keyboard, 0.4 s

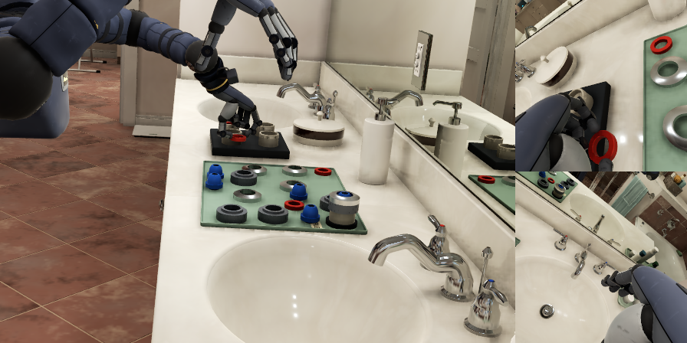R -7 161 1024, 0 100 0, 100 0 -1, 96, tips 15 -12 123, 21 106 124, 4 106 125, -13 107 122, -28 104 102. L -12 441 1689, 0 100 0, -82 0 -58, 21, tips 17 -21 107, 17 -71 108, 6 -44 66, -10 -41 59, -21 -40 54. Base. Camera 497, 2 29 96, 100 -8 0

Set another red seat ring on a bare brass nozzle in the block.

L> d34 r14 w92 e5 x14 thumb 0 -1 -1 index 0 2 -1 middle 0 -1 -2 ring -1 -1 -2 little 0 -1 -1
